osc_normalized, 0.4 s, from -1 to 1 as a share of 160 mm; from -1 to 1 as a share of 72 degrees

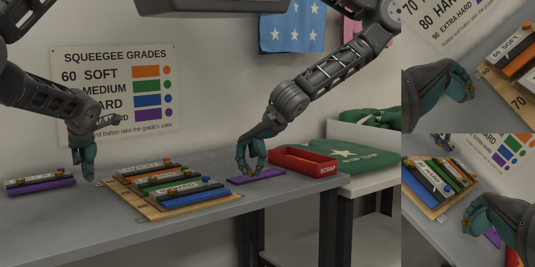R 34 -147 904, 0 0 -100, 98 19 0, 17, tips 15 31 124, 24 63 125, 6 61 125, -10 42 57. L 292 203 904, 0 0 -100, -97 24 0, 17, tips 15 -31 124, 23 -63 125, 6 -62 126, -10 -41 57. Base. Camera -773 578 1236, 80 -56 -21, -58 -82 -3

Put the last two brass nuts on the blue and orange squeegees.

[0.034, 0.261, 0.127, 0.000, 0.002, 0.201, 0.96, 0.001, 0.026, -0.010, -0.005, -0.017, -0.003, 0.000, -0.017, -0.007, 0.000, 0.008, -0.008, -0.002, -0.269, 0.121, 0.001, -0.001, -0.113, 0.98, 0.008, -0.034, -0.016, -0.001, 0.007, -0.003, -0.005, 0.008, -0.007, 0.000, -0.007, -0.005, 0.000, 0.000, 0.000]
